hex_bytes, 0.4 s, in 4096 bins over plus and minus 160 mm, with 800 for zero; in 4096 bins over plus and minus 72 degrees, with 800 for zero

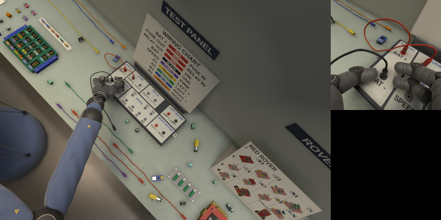R -104 1217 540, 19 62 76, 98 -10 -16, 27, tips 0 -26 159, 15 24 160, -15 24 160. Base. Camera 1277, 14 94 30, 99 -15 0

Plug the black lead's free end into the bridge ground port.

8157FF7A6800800800D03800800800800800800800800800800800800
